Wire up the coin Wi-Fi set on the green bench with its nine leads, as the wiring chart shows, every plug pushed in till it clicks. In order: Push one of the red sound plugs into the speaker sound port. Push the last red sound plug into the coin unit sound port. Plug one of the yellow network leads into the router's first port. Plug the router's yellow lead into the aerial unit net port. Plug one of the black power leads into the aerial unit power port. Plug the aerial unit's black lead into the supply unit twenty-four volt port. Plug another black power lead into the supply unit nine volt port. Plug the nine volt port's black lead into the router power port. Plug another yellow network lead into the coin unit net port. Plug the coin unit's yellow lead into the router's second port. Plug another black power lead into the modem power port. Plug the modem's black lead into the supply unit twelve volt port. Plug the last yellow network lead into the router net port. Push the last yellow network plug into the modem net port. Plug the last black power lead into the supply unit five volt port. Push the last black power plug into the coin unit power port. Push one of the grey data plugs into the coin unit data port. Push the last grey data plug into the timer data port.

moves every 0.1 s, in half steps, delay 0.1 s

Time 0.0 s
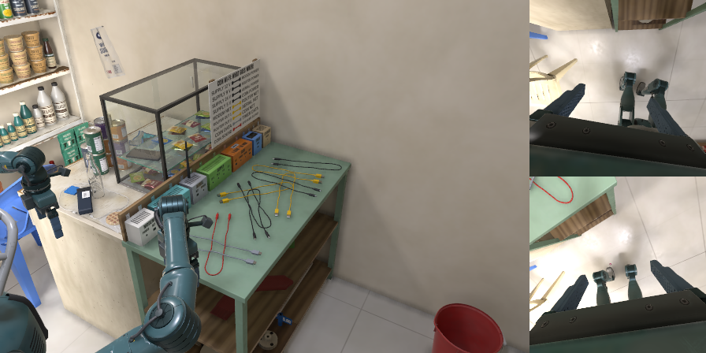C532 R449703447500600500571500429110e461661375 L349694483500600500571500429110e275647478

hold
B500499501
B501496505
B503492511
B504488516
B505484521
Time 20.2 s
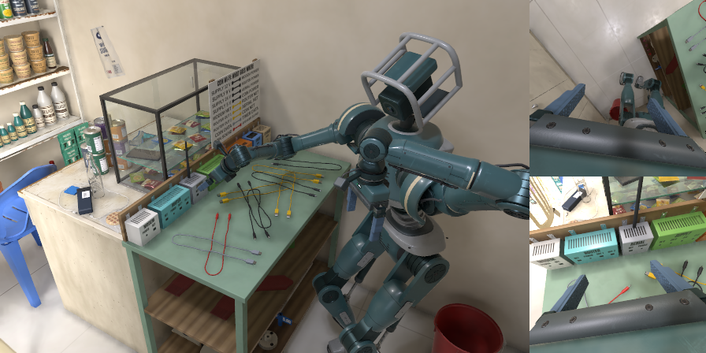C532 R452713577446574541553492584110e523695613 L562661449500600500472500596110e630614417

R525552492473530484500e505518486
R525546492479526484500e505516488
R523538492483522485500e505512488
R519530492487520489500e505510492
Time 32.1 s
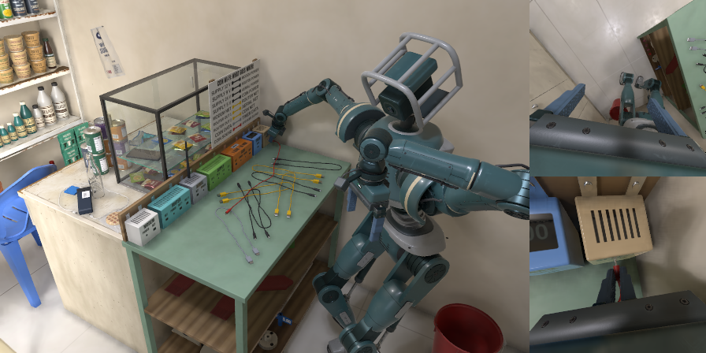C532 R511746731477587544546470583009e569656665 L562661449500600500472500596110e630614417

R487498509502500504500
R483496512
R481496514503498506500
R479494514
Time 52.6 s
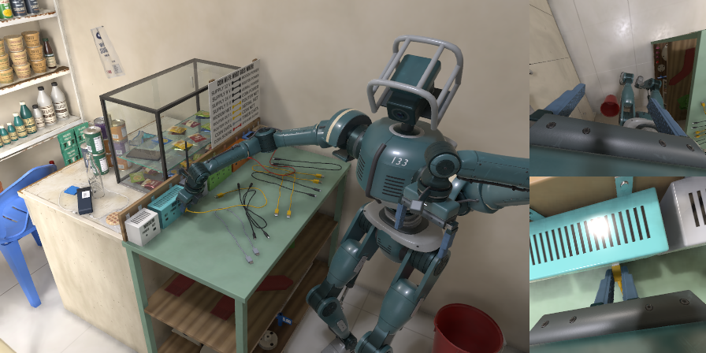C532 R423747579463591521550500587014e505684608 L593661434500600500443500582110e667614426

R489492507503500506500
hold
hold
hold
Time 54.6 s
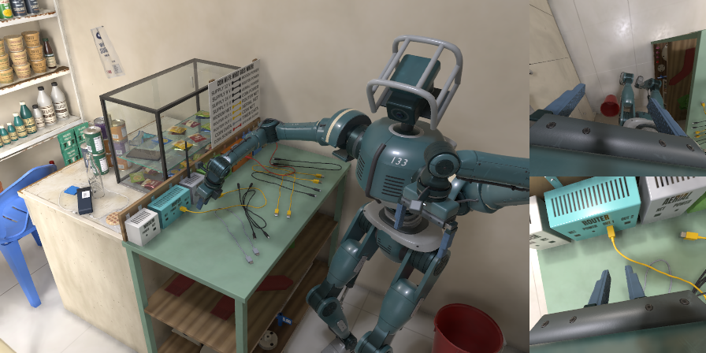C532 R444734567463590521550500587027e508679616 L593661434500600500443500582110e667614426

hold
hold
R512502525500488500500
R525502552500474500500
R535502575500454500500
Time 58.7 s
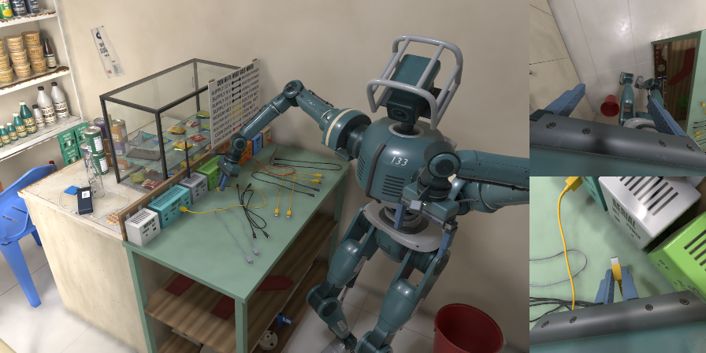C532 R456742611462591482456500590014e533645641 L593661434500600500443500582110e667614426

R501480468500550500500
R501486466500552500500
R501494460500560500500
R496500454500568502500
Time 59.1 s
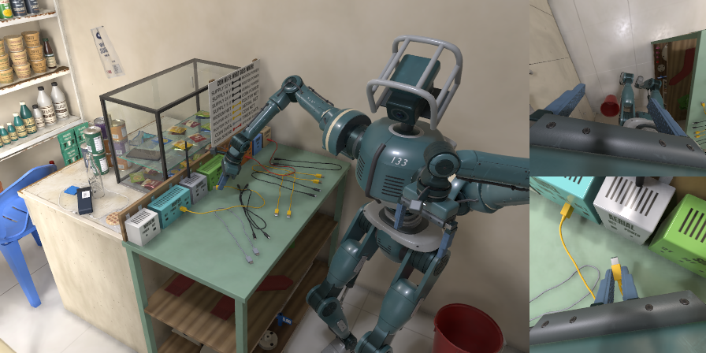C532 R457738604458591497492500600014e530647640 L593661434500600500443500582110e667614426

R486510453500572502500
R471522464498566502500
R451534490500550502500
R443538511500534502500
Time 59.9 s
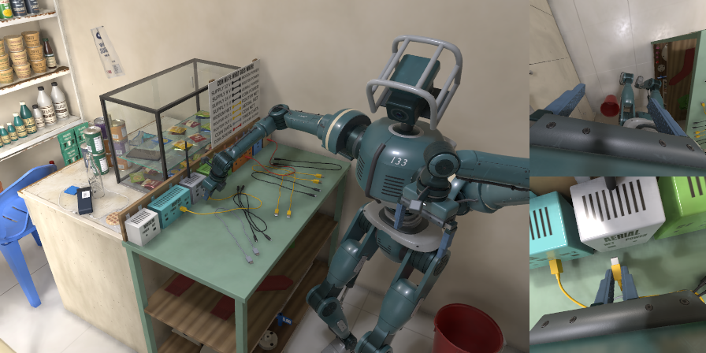C532 R444746599463591521550500587014e519671631 L592661434500600500443500582110e667614426

hold
hold
hold
R498500500
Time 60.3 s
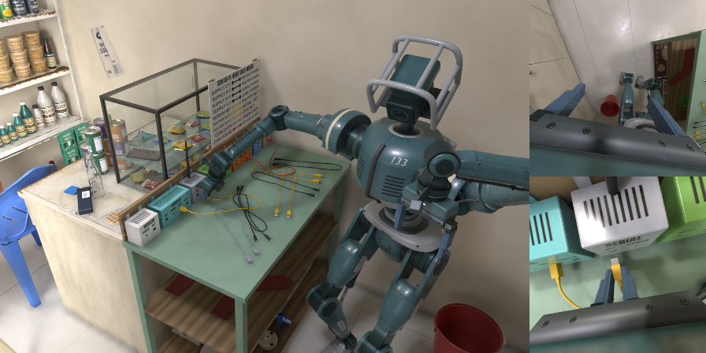C532 R442746599463591521549500587014e519671631 L593661434500600500443500582110e667614426

R494500503
R490500505
R490500505
R490500505
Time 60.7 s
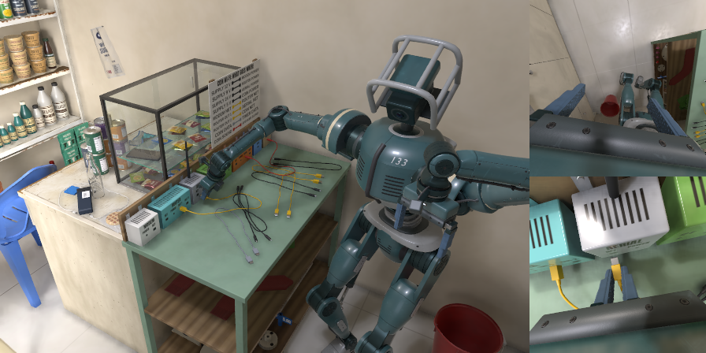C532 R441746600463591521549500587014e518672631 L593661434500600500443500582110e667614426

R490500505
R490500505
R490500505
R487496507500500504500
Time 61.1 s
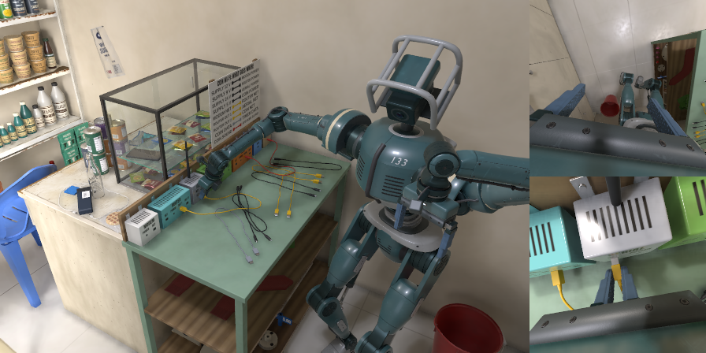C532 R439747601464591520549500587014e518672630 L593661434500600500443500582110e667614426

R485496507
R483494510502500504500
R485494509
R481492510503500506500
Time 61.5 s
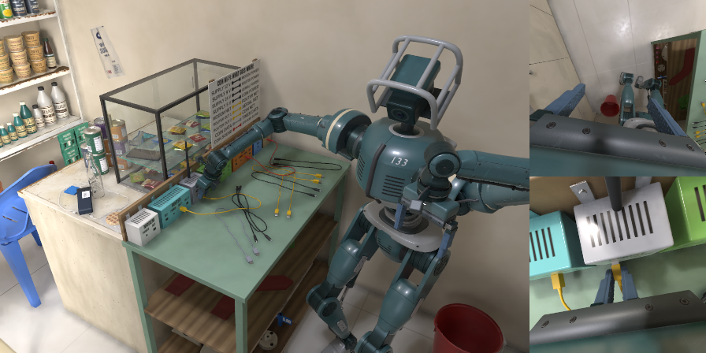C532 R438747602464591521549500587014e517673629 L593661434500600500443500582110e667614426

R479492512503500508500
R479492512
hold
hold
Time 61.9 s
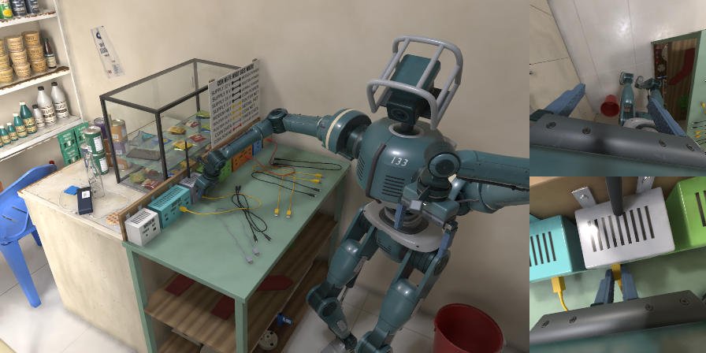C532 R437747602463591521549500587014e517674629 L593661434500600500443500582110e667614426

R492496505500500504500
R498500500500500502513
R500500500500500500500
hold
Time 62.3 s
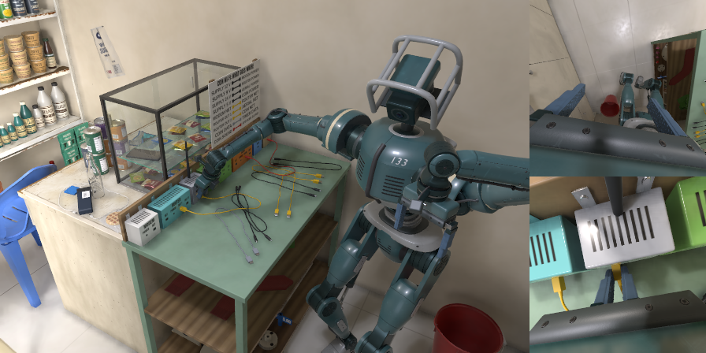C532 R437747602463591521550500587015e517673629 L593661434500600500443500582110e667614426

hold
R504496500500500502496
R516476497
R534454497500504500500
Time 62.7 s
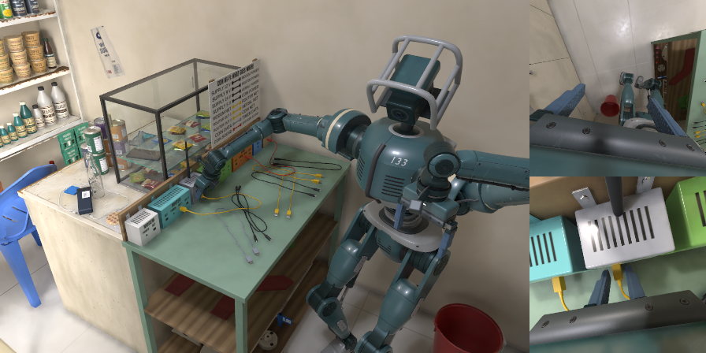C532 R437746602463591521550500587023e517673630 L592661434500600500443500582110e667614426

R561450509500524500500
R584462523500546500500
R587482535500562498500
R582498543500574498500
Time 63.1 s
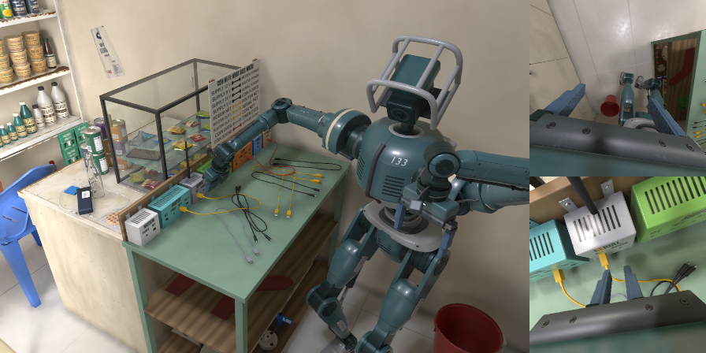C532 R452737605468590528568501573023e523661636 L593661434500600500443500582110e667614426

R579510549500578498500
R575512556500574498500
R565512553500556500500
R554510544500538500500
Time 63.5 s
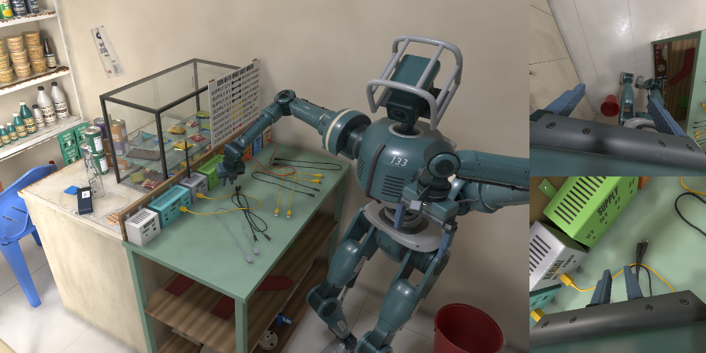C532 R468738616488591540596500528023e526654638 L593661434500600500443500582110e667614426

R532506527500522498500
R513504511
R504502504500502500500
hold
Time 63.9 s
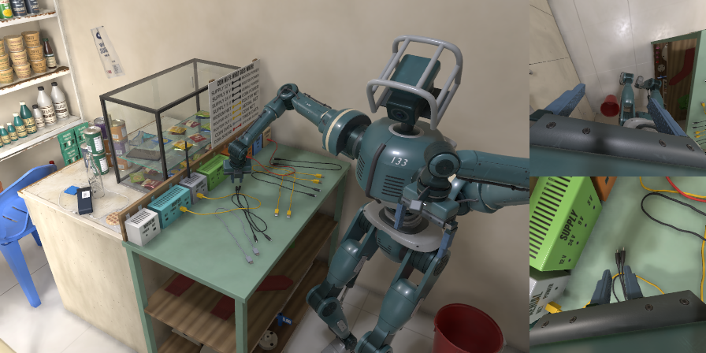C532 R474740621494591541599500514023e527651639 L593661434500600500443500582110e667614426

hold
hold
R494508525500506500500
R488518547500512500500
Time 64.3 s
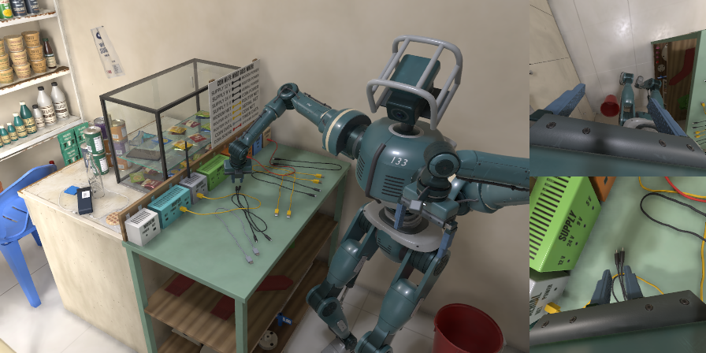C532 R474740621494591541599501514023e527651639 L593661434500600500443500582110e667614426

R485530560500514498500
R485538560500512498500
R488542549
R493540533
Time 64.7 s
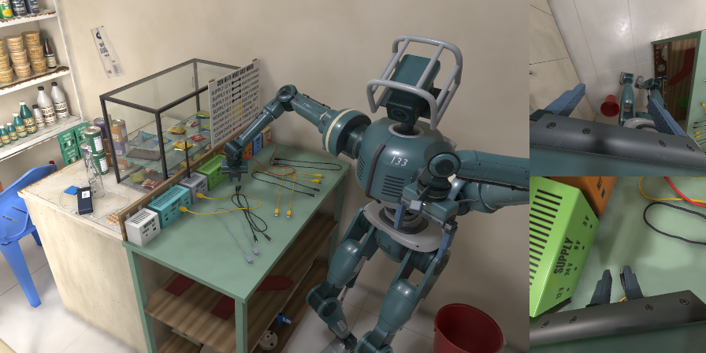C532 R471746634498591542600500504023e527653639 L592661434500600500443500582110e667614426

R498534518
R497524506
R500514496
R501506490
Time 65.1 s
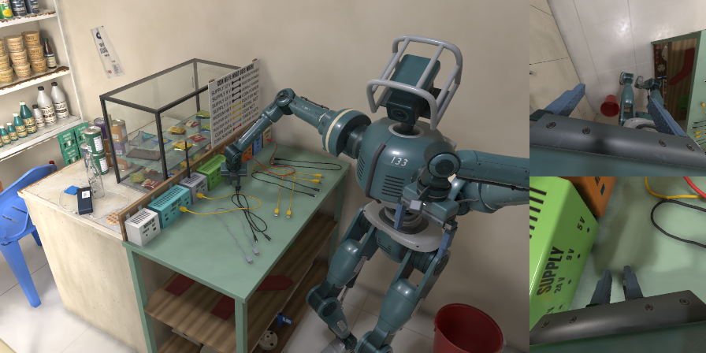C532 R470753637498591542600500505023e525657638 L593661434500600500443500582110e667614426

R507500489
R513498493500502500500
R518498494
R515500493
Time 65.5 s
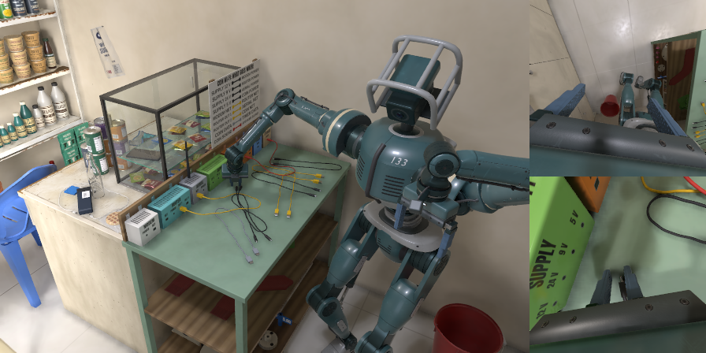C532 R472753635499591542600500504023e525657638 L593661434500600500443500582110e667614426

R505500488
R492500483
R492500479
R496500478
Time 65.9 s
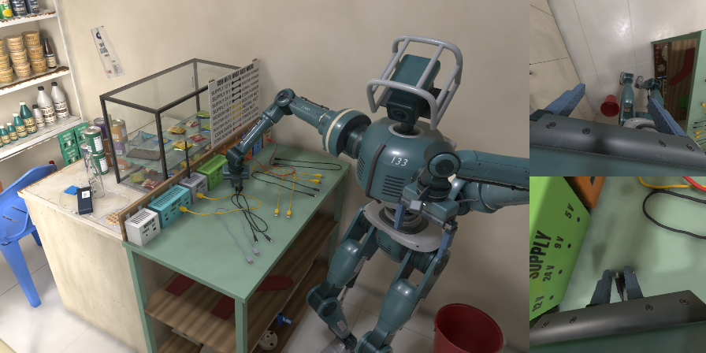C532 R472753632499591542600500504023e525657638 L593661434500600500443500582110e667614426

R500502478
R500502480
R503504488
R503508494500500500477
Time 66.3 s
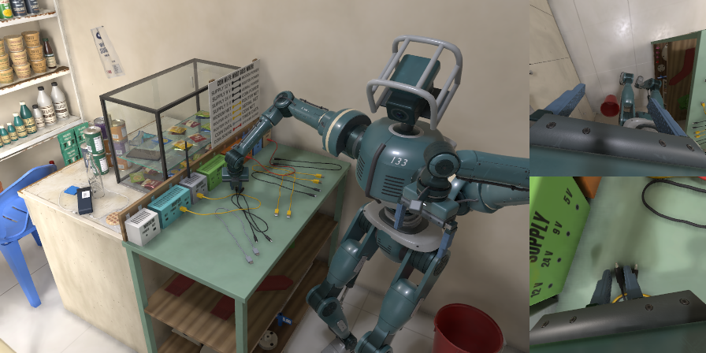C532 R473753628499591542600500504023e524659637 L593661434500600500443500582110e667614426

R502508498
hold
hold
hold
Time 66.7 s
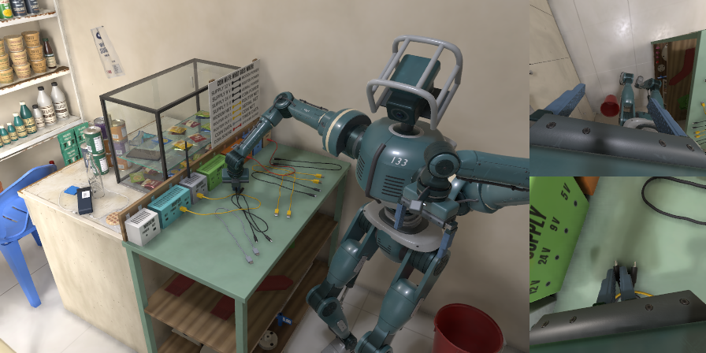C532 R473754627498591542600500504009e524660637 L593661434500600500443500582110e667614426

hold
hold
R502478500
R500452498500496500500
R491428491500476502500
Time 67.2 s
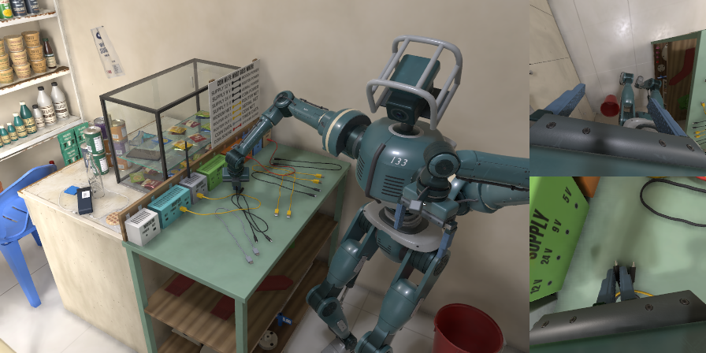C532 R473751627498591542600500504009e524659637 L592661434500600500443500582110e667614426

R486424479500456500500
R476442460500442500500
R469468442500436500500
R468488432500434498500
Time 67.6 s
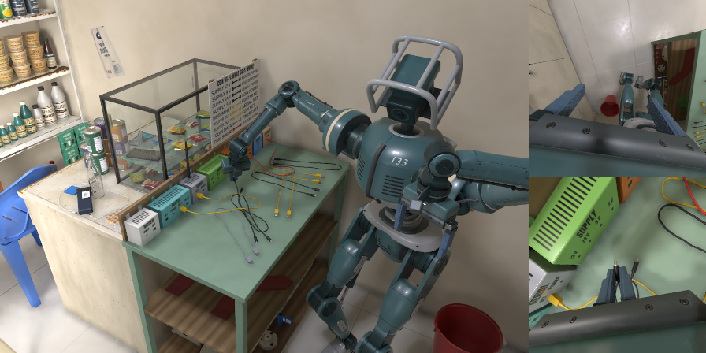C532 R469737621484591539592500538009e528649639 L593661434500600500443500582110e667614426

R466500433500434498500
R457514439498434500500
R446528450498436500500
R436538479500454500500
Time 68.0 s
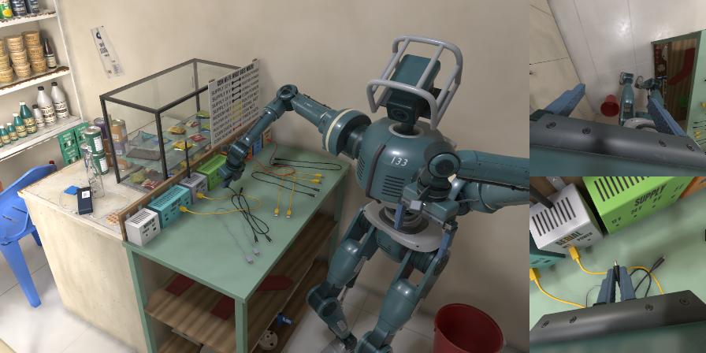C532 R460739607468591526564500577009e527653638 L593661434500600500443500582110e667614426

R436540505500476500500
R447530517
R463514515498498502500
R479504512
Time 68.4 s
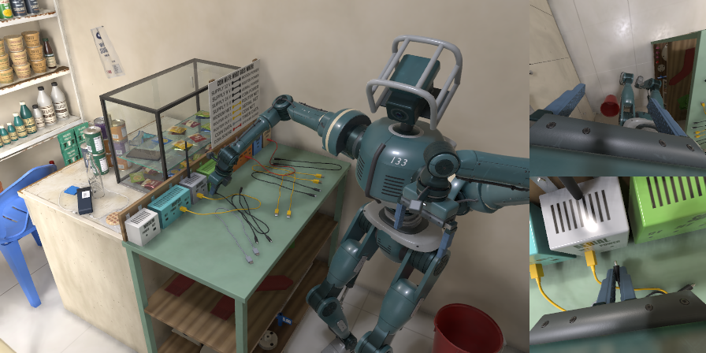C532 R448746608464591520550500587009e522663636 L592661434500600500443500582110e667614426

R491502507
R496502502
hold
hold
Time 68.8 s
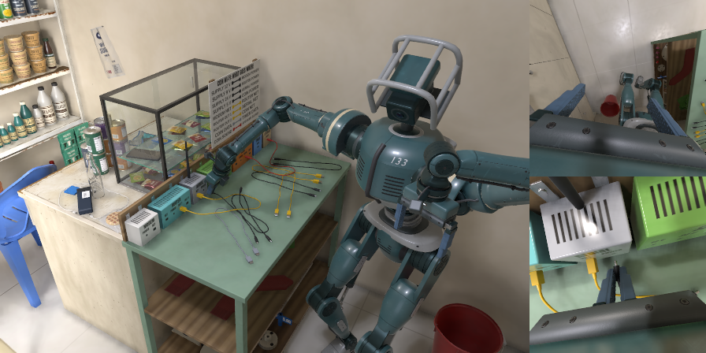C532 R446746609464591520550501587009e522664635 L593661434500600500443500582110e667614426

hold
R496500502
R490500505
R488500505
R490500505
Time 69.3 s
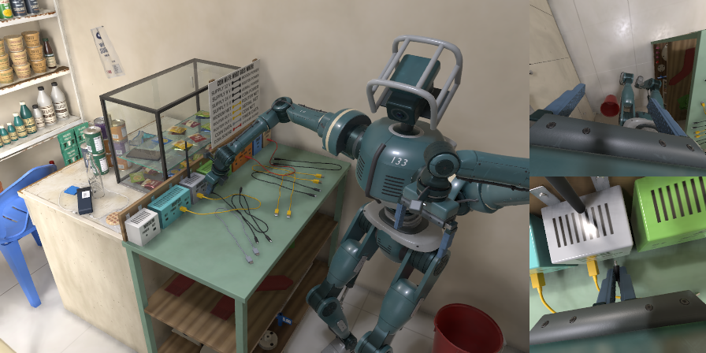C532 R445746610464591520550500587009e522664635 L593661434500600500443500582110e667614426

R491500507
R491498507
R490498505502500502500
R487496507
